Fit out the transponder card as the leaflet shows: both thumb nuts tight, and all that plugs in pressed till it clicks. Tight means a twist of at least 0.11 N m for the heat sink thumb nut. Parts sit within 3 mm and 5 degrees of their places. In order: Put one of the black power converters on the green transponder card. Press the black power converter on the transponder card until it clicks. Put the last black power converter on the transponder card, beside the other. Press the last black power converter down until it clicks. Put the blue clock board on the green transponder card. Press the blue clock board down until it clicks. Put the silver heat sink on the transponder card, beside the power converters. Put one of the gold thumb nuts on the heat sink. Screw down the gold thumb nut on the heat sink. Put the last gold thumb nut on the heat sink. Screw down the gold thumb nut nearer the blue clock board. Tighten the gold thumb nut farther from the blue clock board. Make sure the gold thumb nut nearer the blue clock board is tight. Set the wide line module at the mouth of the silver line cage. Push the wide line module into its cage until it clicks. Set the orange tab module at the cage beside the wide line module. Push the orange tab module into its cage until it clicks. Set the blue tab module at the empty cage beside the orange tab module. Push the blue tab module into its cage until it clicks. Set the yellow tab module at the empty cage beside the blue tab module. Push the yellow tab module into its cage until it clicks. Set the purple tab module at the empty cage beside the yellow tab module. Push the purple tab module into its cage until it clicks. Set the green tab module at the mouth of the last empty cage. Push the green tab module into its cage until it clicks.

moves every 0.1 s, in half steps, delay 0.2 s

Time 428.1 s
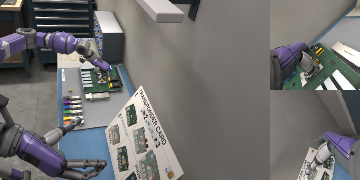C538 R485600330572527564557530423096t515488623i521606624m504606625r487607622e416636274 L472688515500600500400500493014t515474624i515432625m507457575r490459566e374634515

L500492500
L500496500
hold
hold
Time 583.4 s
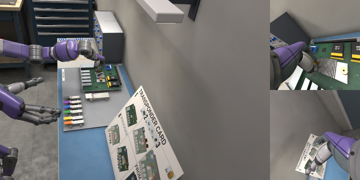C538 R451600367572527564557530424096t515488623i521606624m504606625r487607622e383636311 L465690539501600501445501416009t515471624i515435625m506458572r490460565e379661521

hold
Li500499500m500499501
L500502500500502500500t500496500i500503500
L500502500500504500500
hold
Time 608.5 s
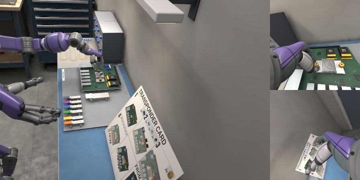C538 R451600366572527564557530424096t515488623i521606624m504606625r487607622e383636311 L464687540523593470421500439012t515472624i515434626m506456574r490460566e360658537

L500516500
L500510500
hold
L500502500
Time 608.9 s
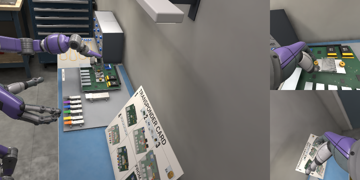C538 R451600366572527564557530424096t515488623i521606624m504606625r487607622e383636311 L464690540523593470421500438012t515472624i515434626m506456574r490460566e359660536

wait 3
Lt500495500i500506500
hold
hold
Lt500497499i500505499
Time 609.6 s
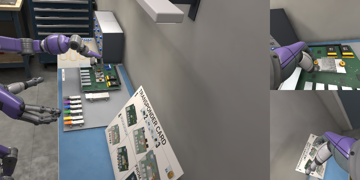C538 R451600366572527564557530424096t515488623i521606624m504606625r487607622e383636311 L464690540523593470421500439007t515469625i515438627m506456574r490460566e359660536

Lt500497500i500501500
hold
Li500501499
hold
Li500502499
Lt500497499i500502499
hold
Li500503499
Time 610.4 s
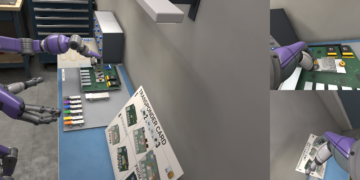C538 R451600366572527564557530424096t515488623i521606624m504606625r487607622e383636311 L464690540523593470421500439004t515467625i515440626m506456574r490460566e359660536

Lt500497499i500503499
L500500500500506500500
L502500501500518500500t500496499i500503499
L502498501500528500500i500504499
L502498501500530500500
L502498501500524500500
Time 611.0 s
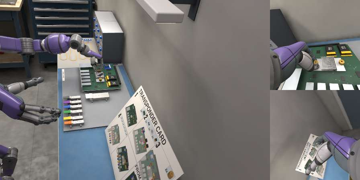C538 R451600366572527564557530424096t515488623i521606624m504606625r487607622e383636311 L464690540519593468414500448003t515466624i515440626m506456574r490460566e360659537

Lt499496499
Li500504498
L500500500t499495499i500505498
hold
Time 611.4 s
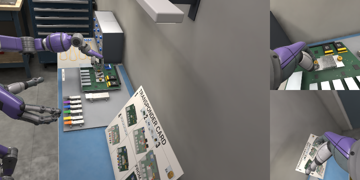C538 R451600366572527564557530424096t515488623i521606624m504606625r487607622e383636311 L464690540516593466409500458003t516466625i516440625m506456574r490460566e361658537

L500500500500508500500t499494499i500504499
L502500501500520500500t500487496i501511497m500500498r500500498
L502500501500528500500t501480492i503518493m500500497r500500497
L502500501500530500500t501481493m500500497r500500497
L502500501500524500500t499487496i502512496m500500497r500500497
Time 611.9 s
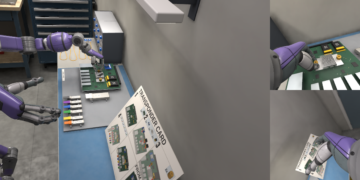C538 R451600366572527564557530424096t515488623i521606624m504606625r487607622e383636311 L464690540511593464405500469002t516465625i516440625m506456573r490460565e363656536

Lt498491497i501508497m500500497r500500497
Lt498490497i501509497m500500497r500500497
L500498503500500500500t498494498i501505498m500500497r500500497
Lt498491497i501508497m500500497r500499497
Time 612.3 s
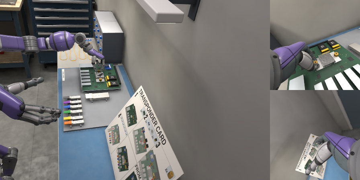C538 R451600366572527564557530424096t515488623i521606624m504606625r487607622e383636311 L464690540508593463402500480002t517465625i516440625m506456569r490460561e366655535

Lt499488496i502510497m500500497
L500500503500506500500t500482493i503516494m500500497r500499498
L500500503500520500500t500474489i504523490m500500497r500499499
L502498501500528500500m500499498r500499499
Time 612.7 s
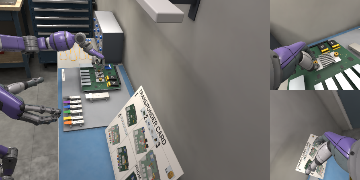C538 R451600366572527564557530424096t515488623i521606624m504606625r487607622e383636311 L464690540507593463402500482002t517465624i516441625m506456565r490459558e367655535

L503498502500530500500i503523490r500499499
L502498504500524500500m500499499
Lt499479491i500517492m500500499
L501498513503502500500t499484493i502511495
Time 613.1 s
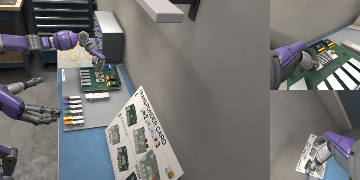C538 R451600366572526564557531424096t515488623i521606624m504606625r487607622e383636311 L465690538499592462400500502000t518462623i517447623m506455563r490457556e373651532

Lt498488495i501507497
Lt498491497i501504499
Lt498495499i500502499
L498498513500498500500t500499500i500501500
Lt500500499i500501499
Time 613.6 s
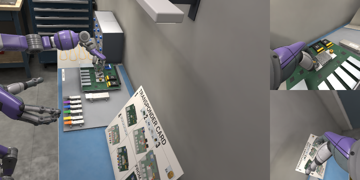C538 R451600366572526564557531424096t515488623i521606624m504606625r487607622e383636311 L465690539498593462400500504000t518463623i517445624m506455563r490457556e374651532

L499500512t499501499i499500499
Lt499501499i499499499
Lt499502500i499499499
Lt497506500i499495500m500501504r500501504
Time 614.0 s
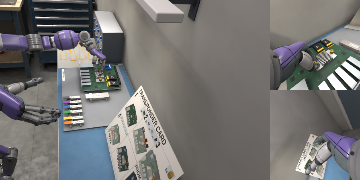C538 R451600366572527564557531424096t515488623i521606624m504606625r487607622e383636311 L465690539499593462400500504002t519465624i516442624m506455563r490457556e374651532

Lt496507501i499493501r500502506
Li499492501m500501508r500502506
Lt499502501i500496501m500500505r500501505
Li500499500m500500504r500500504
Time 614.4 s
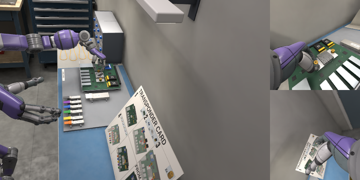C538 R451600367572527564557530424096t515488623i521606624m504606625r487607622e383636311 L464690540499593462400500503011t516472624i515436625m506456566r490459561e374650532

Lt500499500i500501500m500500502r500500503
Lm500500502
Li500501500m500500502
Lm500500502
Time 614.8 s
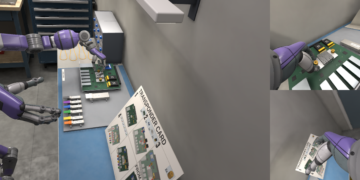C538 R451600366572527564557530424096t515488623i521606624m504606625r487607622e383636311 L465690540499593462400500503013t515473625i515433625m507456572r490460566e374650532

Lm500500502
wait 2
L499500502496480499500
L496500502488460499500
L493502503485454497500
L496500502485454497500e447524519
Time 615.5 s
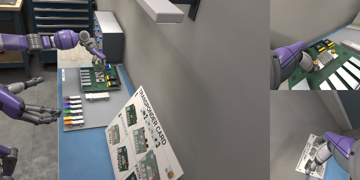C538 R451600366572527564557530424096t515488623i521606624m504606625r487607622e383637311 L465690540503592460400500493013t515473625i515433625m507457574r490460566e369654534

L496502499486454495500
L496502499487454494500
L494502501487452494500
L494502501487450494500
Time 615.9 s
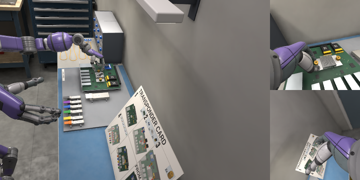C538 R451600366572527564557530424096t515488623i521606624m504606625r487607622e383636311 L464690540520587455409500460013t515473625i515433625m507457574r490460566e358659537

L495502497489452492500
L495502497490456490500
L498500499493472493500
L500500500497490498500
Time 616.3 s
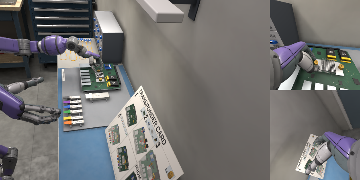C538 R451600366572527564557530424096t515488623i521606624m504606625r487607622e383636311 L464690540541582459429500430013t515473625i515433625m507457574r490460566e351664537

hold
hold
L500500500
hold
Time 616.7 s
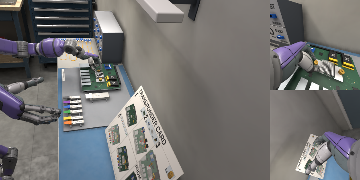C538 R451600366572527564557530424096t515488623i521606624m504606625r487607622e383636311 L464690540546580461435500424013t515473625i515433625m507457574r490460566e351665537

hold
L499500502500502500500t500494500i500504500
hold
L502500501500502500500i500504500
L502500501500504500500t499499500i500503500
L500500500500504500500t501485495i502514496m500500499r500500499
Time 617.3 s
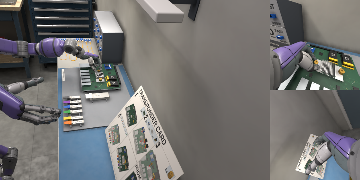C538 R451600366572527564557530424096t515488623i521606624m504606625r487607622e383636311 L464690540545580460434500425006t515468625i515437625m507457574r490460566e351665537

L500500500500506500500t504467485i506530486m500500497r500500497
L502500501500520500500t505462480i507534481
L504500505500536500500t504468484i506529484m500500497r500500497
L505500506500548500500i506530484m500500497r500500497
